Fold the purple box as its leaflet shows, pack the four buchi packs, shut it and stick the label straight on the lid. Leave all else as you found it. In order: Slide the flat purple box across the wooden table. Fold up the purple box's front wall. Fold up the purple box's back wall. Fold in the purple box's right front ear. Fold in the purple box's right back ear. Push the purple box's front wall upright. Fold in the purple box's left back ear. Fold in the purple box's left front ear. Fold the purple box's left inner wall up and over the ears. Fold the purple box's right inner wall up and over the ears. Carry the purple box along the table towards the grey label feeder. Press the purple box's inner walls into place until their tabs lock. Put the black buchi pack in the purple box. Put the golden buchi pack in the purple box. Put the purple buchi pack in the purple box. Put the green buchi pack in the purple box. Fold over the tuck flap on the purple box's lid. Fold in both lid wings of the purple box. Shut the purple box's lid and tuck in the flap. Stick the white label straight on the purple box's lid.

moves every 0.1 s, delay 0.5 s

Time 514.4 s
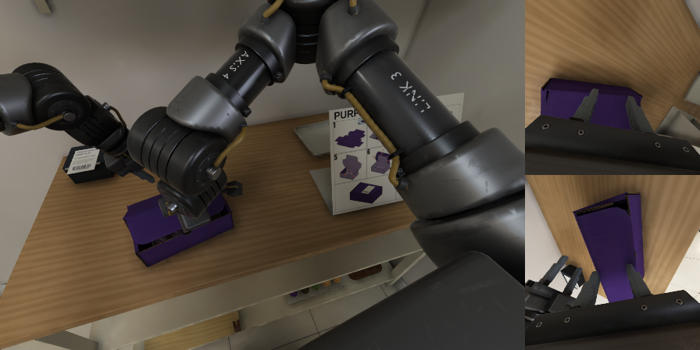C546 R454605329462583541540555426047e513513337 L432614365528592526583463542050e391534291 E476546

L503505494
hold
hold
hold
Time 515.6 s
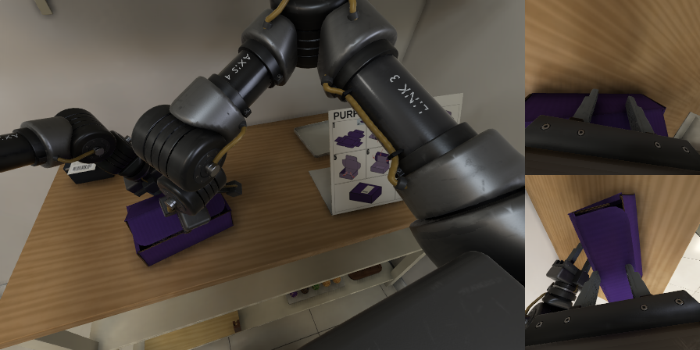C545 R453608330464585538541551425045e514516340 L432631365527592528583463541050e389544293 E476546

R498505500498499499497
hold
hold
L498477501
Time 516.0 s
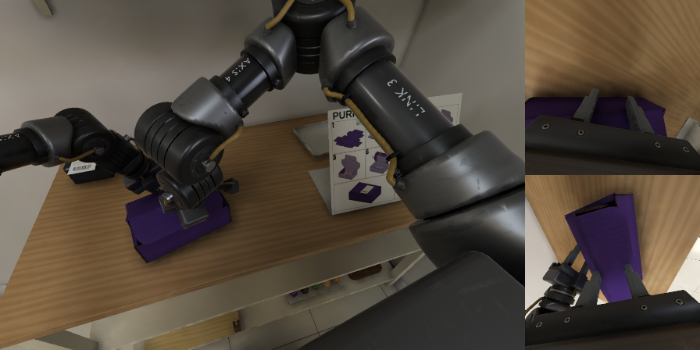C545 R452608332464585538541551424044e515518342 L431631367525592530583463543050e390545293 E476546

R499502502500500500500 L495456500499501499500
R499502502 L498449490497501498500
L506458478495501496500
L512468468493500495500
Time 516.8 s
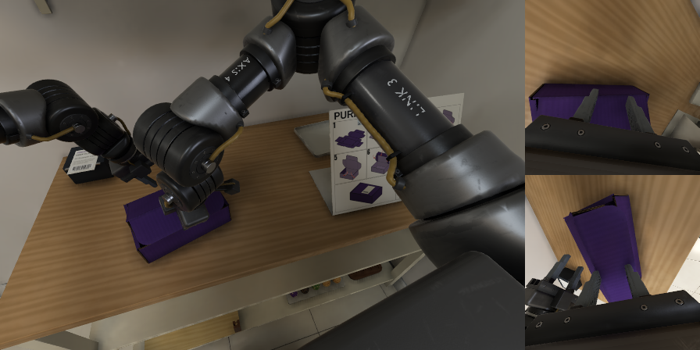C546 R452609331464586537542551425044e515518341 L431614362528592526582463544050e386533289 E476546

L504512495e500503501
L502507497
hold
L500502500
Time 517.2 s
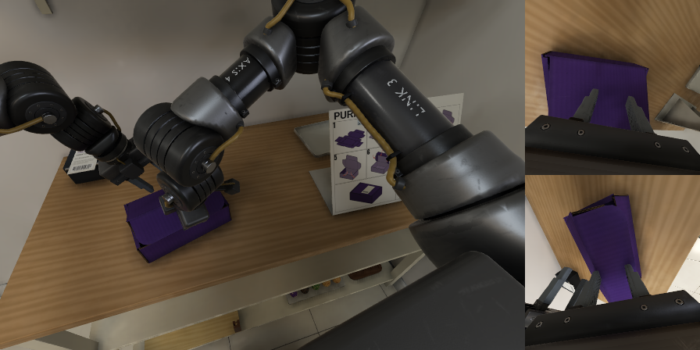C545 R453609332464586537542551425044e515518341 L435609351533593519580462546050e382530285 E476546

L500502500499500500500
hold
hold
R498499503500500500506
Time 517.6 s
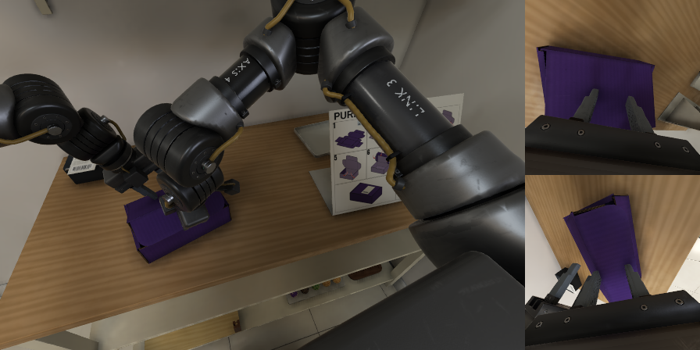C546 R453609331464586537542550425044e515518341 L436612349533593519580462546050e382531285 E476546

R497499506500499500500
R496501508499498500500
R497504508499497500500
R498505508499496500500
R498506508499496500500
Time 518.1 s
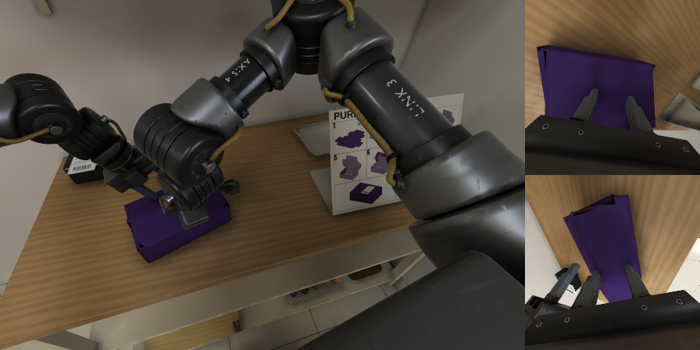C546 R453609331464586537542550424044e515518341 L437612349533593518580463546050e382531285 E476546

R499504505499497500500
hold
hold
hold
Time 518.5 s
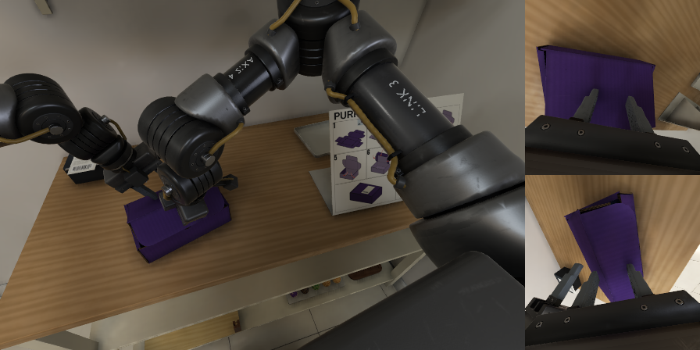C546 R451610334463586535545549425050e519520344 L437612349533593518580463546050e382531285 E476546

L491499518501499500500
L482498536502498501500
L480505545504496502500
L483516542505496503500
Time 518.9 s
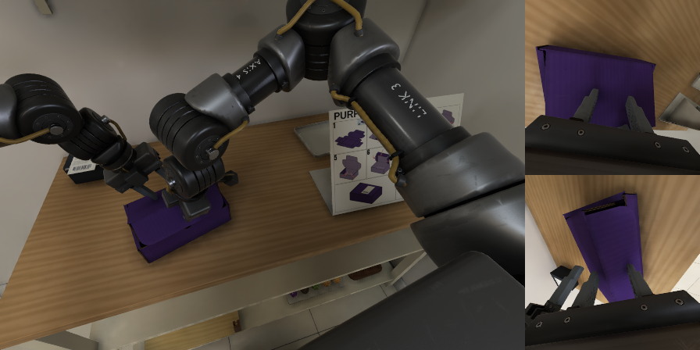C546 R451611336462587533547548426050e521522345 L437613349533593518580463546050e382531285 E476546

L489527528504497502500
L494533514503498501500
L498537504
L501535499
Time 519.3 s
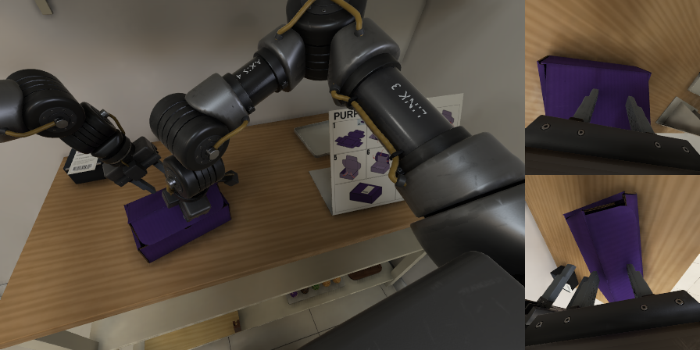C545 R451611336462587533547549426050e521522345 L433612357532593519580462547050e385532288 E476546

L504525495
L506513492
hold
L501501498
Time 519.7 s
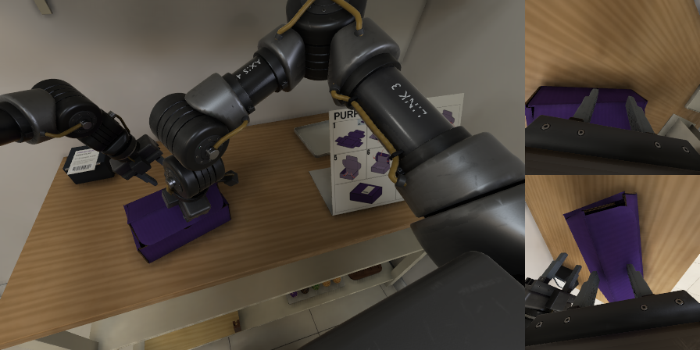C546 R451611336462587533547548426050e521522345 L428622369529592525579462548050e391540292 E476546

hold
hold
hold
R496502506499500500500
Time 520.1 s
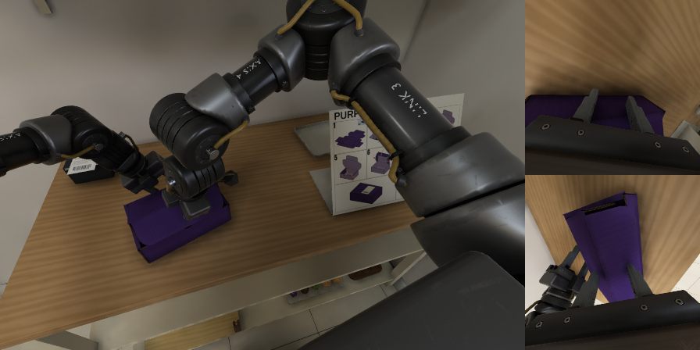C546 R451611336462587533547548426050e521522345 L430633366529592526579462548050e390547293 E476546

R492504512499499499500
R490506515e500505502
R490506514
R493504509
hold
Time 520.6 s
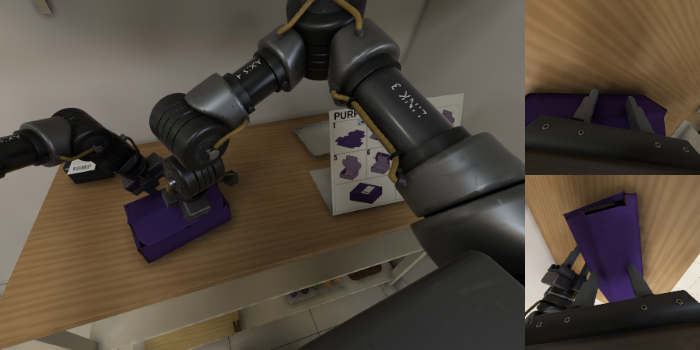C546 R451611336462587533547548426050e521522345 L430633366529592526579462548050e390547293 E476546

hold
hold
R500506500501500501500
R501512499502499502500
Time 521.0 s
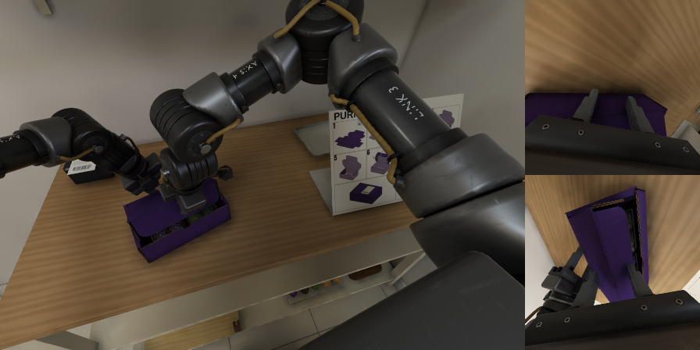C546 R447613341463588531548547426050e521524346 L429633367529592526579462548050e390547293 E476546

R501515498503499503500
R502514498
R505513493496500497500
R508511489490500492500
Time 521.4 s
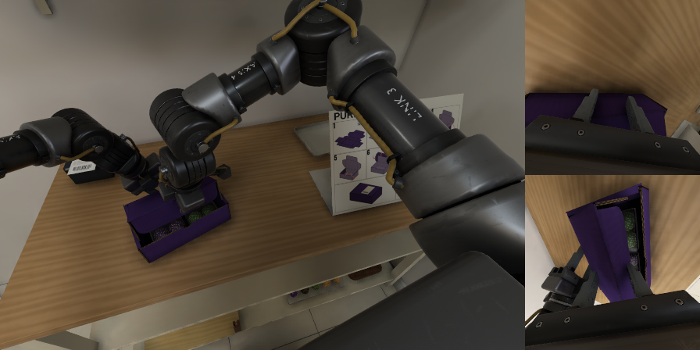C546 R447613342463587531548547426050e521524346 L429633367529592526579462548050e390547293 E476546

R507509490486500490500
R505508494484500490500
R503508496483500489500
R502511497484500489500
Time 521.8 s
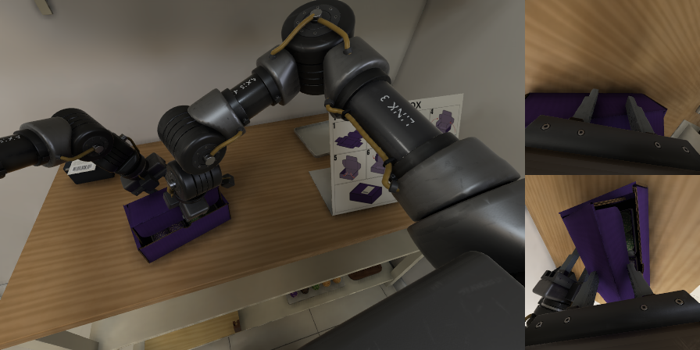C546 R448618341461586533548550428051e520529347 L430633367529592526579462548050e390547293 E476546

R501512498487500491500e490507497
R501512498491500494500
R500509499
R500508499498500499500
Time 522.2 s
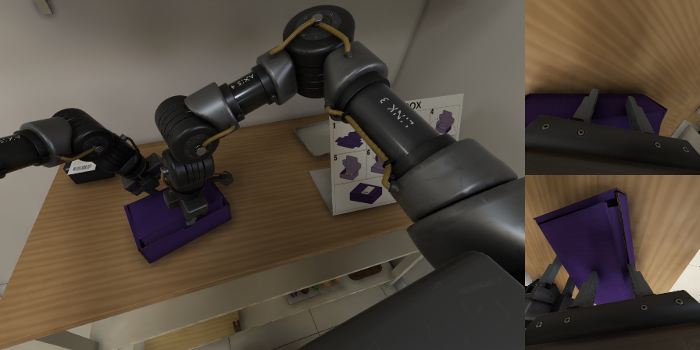C546 R450622338473595515553528420050e521530347 L430633366529592526579462548050e390547293 E476546

hold
hold
R500487500501500500460 L497479505500500500476
R501468502500500501460 L492460508
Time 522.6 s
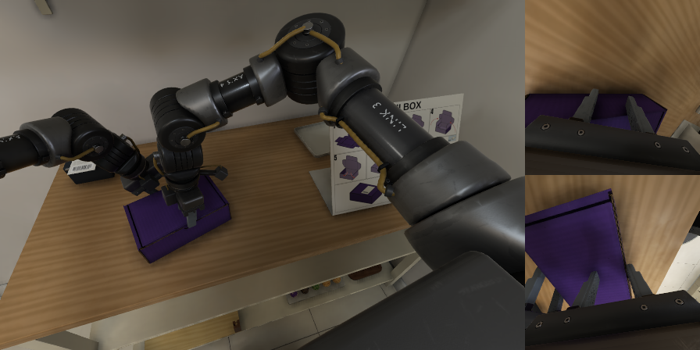C545 R450625337484599498555508417050e518533347 L430633367529592526579462548050e390547293 E476546

R502463510499500502460 L483459507503496496500
R506473518498500502468 L475472502507493492500
R506483525497500503500 L464486499510489488500e453506467
R504488528496500503500 L457495498512487485500
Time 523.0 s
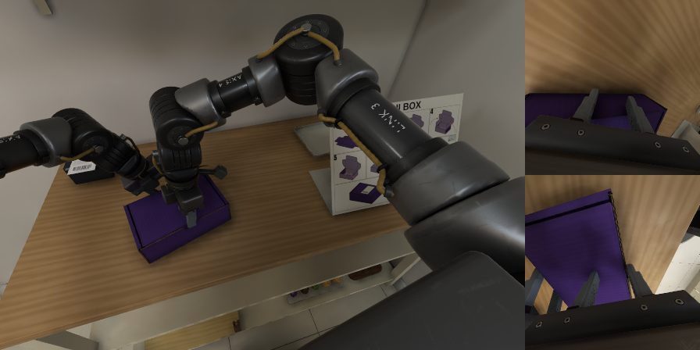C546 R451623336485599497556506417047e518532346 L429630367529592526579462548050e391545292 E476546

R505489529496500503500 L454498497513486484500
R507489528496500503500 L455496497514486484500
R508489527496500503500 L456495496514486484500
R508488528496500503500e509495501 L456496496514486484500
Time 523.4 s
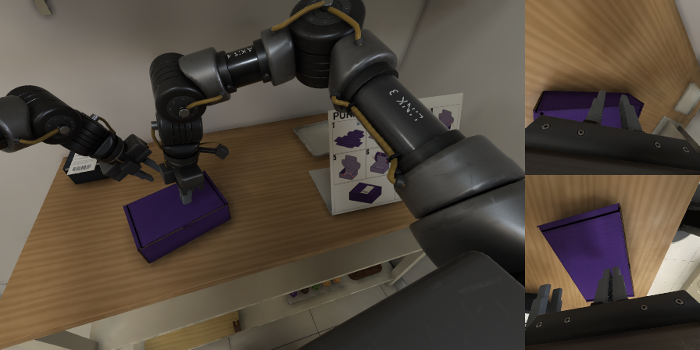C545 R452612342482598495555506417000e522526347 L421618369533588534572453551026e383540288 E476546

R506489528496499503500 L455496497514487485500
R506489528496500503500 L453497497514487485500
R506490528496500503500 L453496496514486484500
R507490526497500503500 L454496495513486484500e491528470
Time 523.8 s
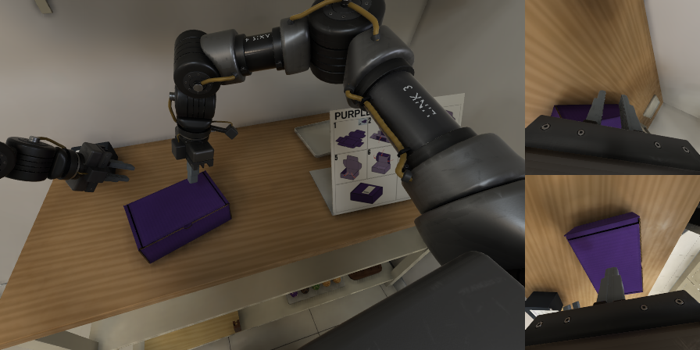C546 R455607354478597489555503417000e529525349 L403616368542571557548429552026e364549270 E476546

R505493516498500502500 L453495495514486484500e495527474
L457495496513487486500
L472498497508492491500
L490500499504497496500
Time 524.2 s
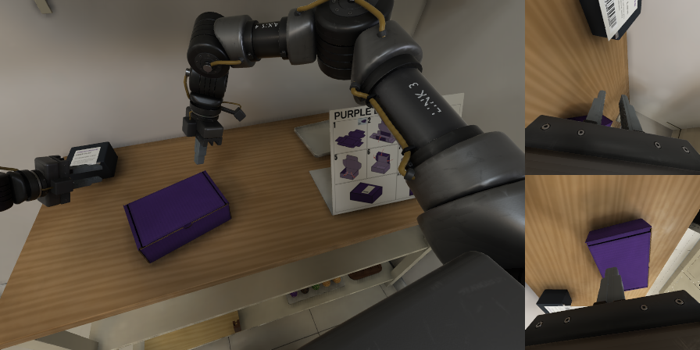C546 R458602366474595483556501417000e532523349 L383614367542548577520412543026e353562253 E476546

hold
hold
hold
L500500500
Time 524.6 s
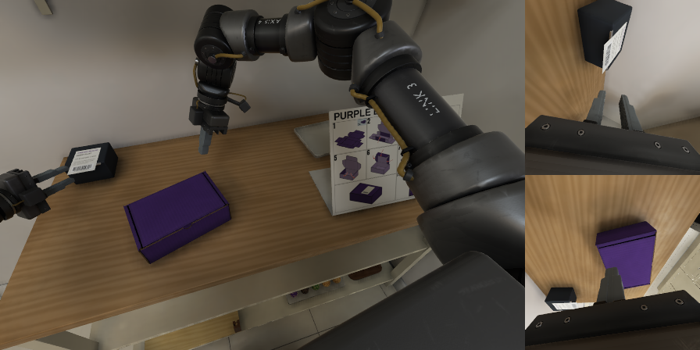C546 R459600371472594481556500417000e532524349 L364613365533524591493404528026e350575241 E476546

hold
hold
R500500500
hold
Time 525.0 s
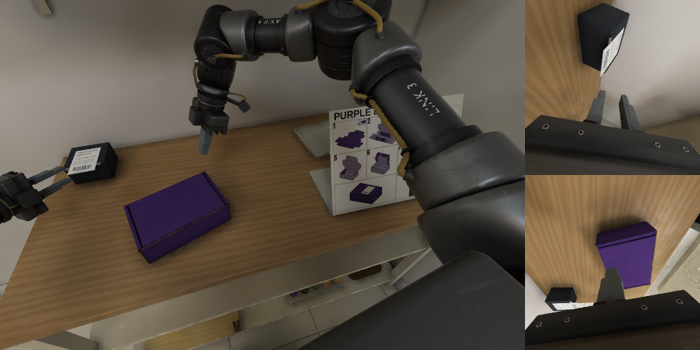C546 R459600371472594481556500417000e532524349 L363613365533522592492404526026e350576241 E476546

R500500499
hold
L499506505
L498517513500501500500
L497525519
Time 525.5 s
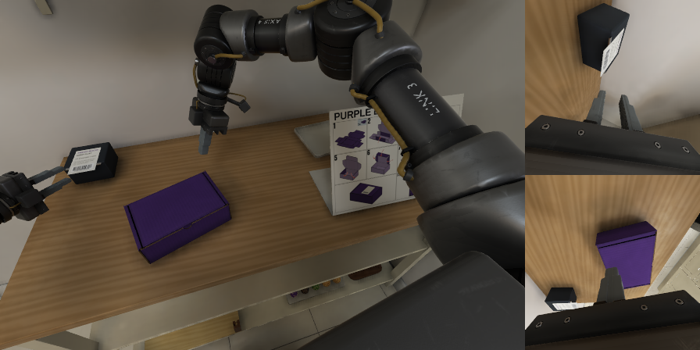C546 R459600371472594481556500417000e532524349 L364613365533522592492404526026e350576241 E476546

L495525521500501501500
L495519519
L496509518
L496503517
L495500517
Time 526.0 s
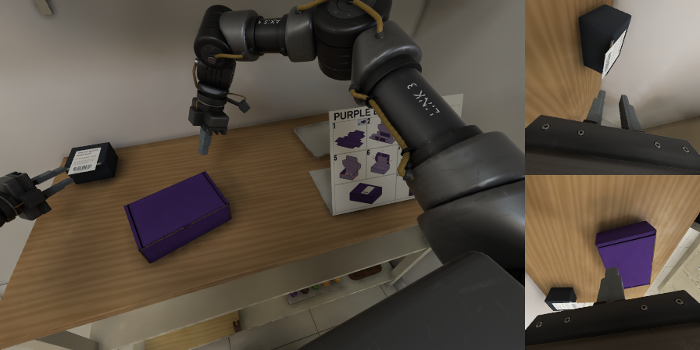C546 R459600371472594481556500417000e532524350 L363617368534522591492404526026e354579247 E476546

L496500513
L498500507
hold
hold
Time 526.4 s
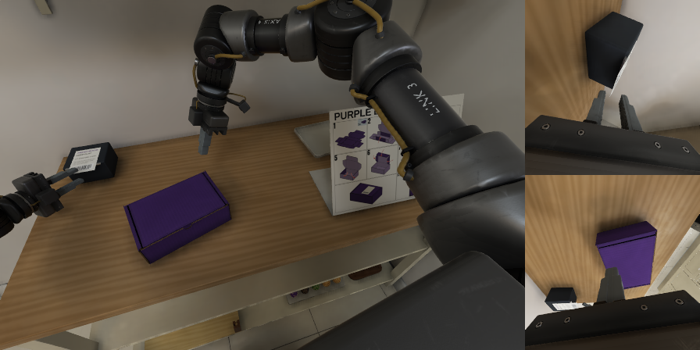C546 R459600371472594481556500417000e532524349 L361624375535522591493404526026e360583255 E476546

hold
L500500500499500500474
hold
hold
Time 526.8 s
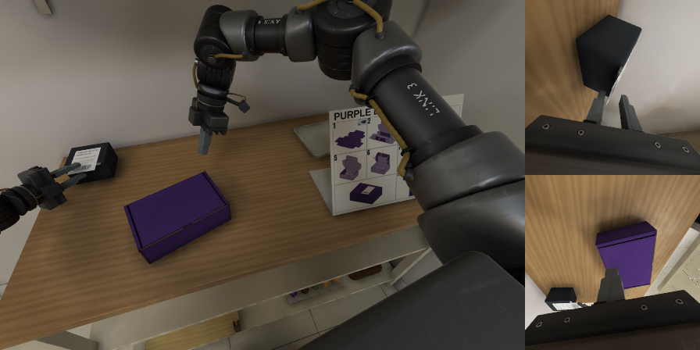C546 R459600371472594481556500417000e532524349 L360624381535522591493404526026e365583262 E476546

hold
hold
hold
hold
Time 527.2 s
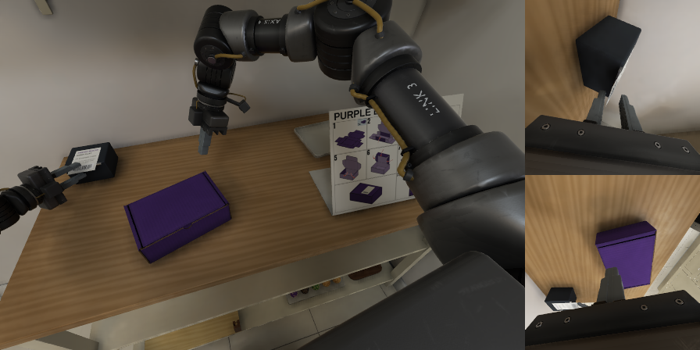C546 R459600371472594481556500417000e532524349 L360624381535523591493404527019e365583262 E476546

hold
L502492498
L504481497
L511469494
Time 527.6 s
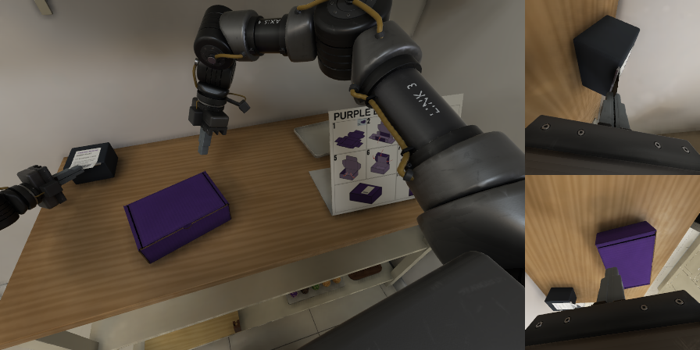C546 R459600371472594481556500417000e532524349 L360624381534522591493404526000e365583262 E476546

L518465489500500500500
L529471485501499500500
L537482482502498501500e483491473
L544490480503497501500
L546493479503496501500
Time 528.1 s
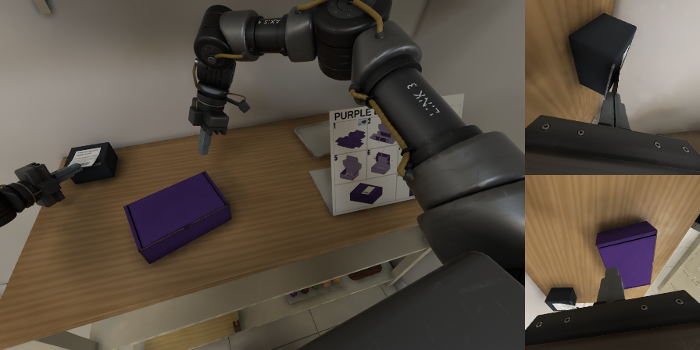C546 R459601371472594481556500417000e532524349 L361619380534523591493404527000e360579258 E476546

L547493478503495501500
L547494477503495501500
L547494478502495502500
L546495479502495502500
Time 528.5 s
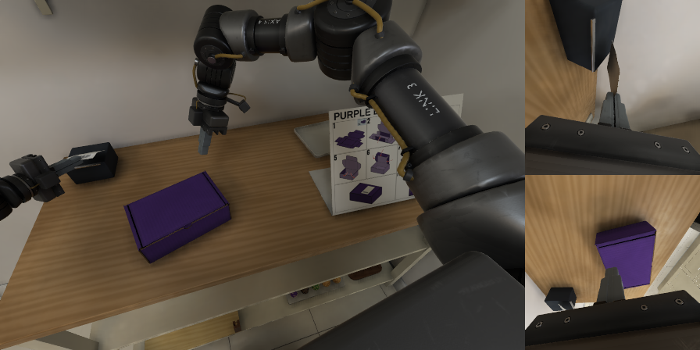C546 R459600371472594481556500417000e532524349 L373608374531522592493403525000e353574247 E476546

L547496479502495502500e506513503
L547497478502495501500e509517507
L546498478503494501500e514525510
L547499479503494502500
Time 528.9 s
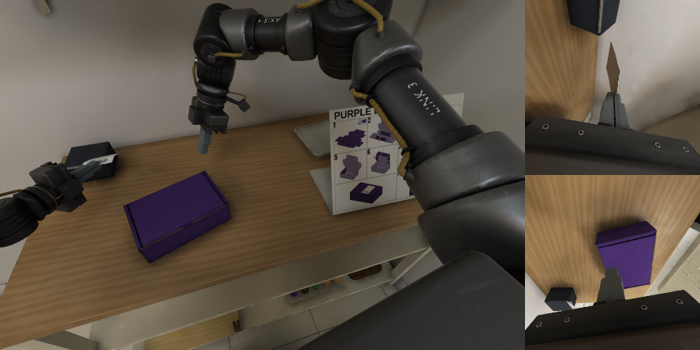C546 R459600371472594481556500417000e532523349 L391605365525519595493403521000e351577242 E476546

L548500480503494502500
L548502481503495501500
L548506482504495501500
L547508483504495501500
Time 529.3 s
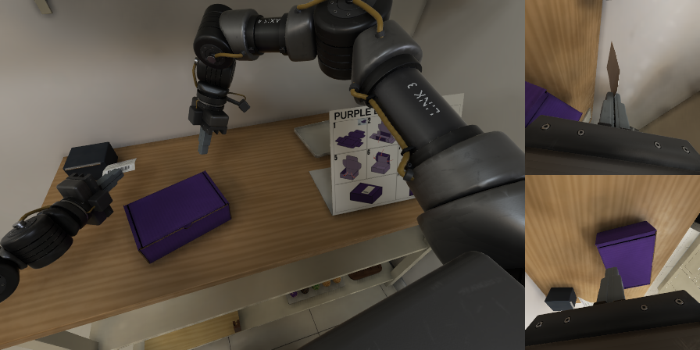C546 R459600371472594481556500417000e532523349 L413603355516516597494402517000e355585244 E476546

L547511483504495500500
L543511486504495500500
L528508491
L510503497502498501500
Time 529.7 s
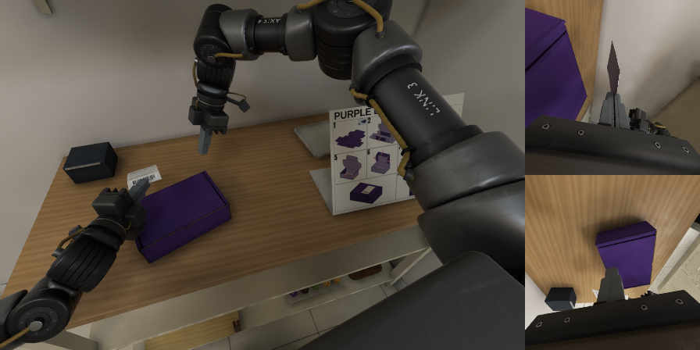C546 R459600371472594481556500417000e532523349 L430604347509514599495401514000e365600248 E476546

hold
hold
R487505491 L500511501
R475509482 L501521501501501499500
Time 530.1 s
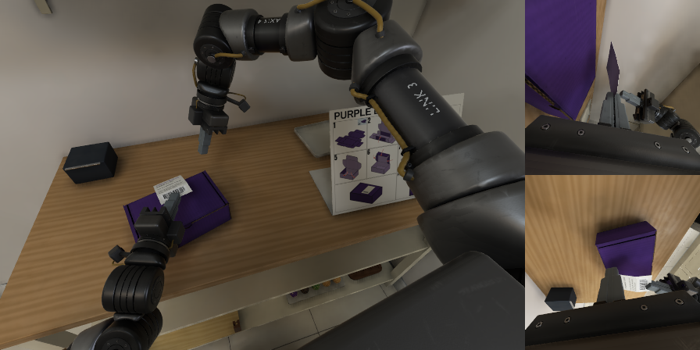C546 R459600371472594481556500417000e532523349 L449608340503509600495401509000e394625249 E476546

R468512477 L499523501
R468513478 L498519500
R473515481 L500515500
R480519485 L501513500
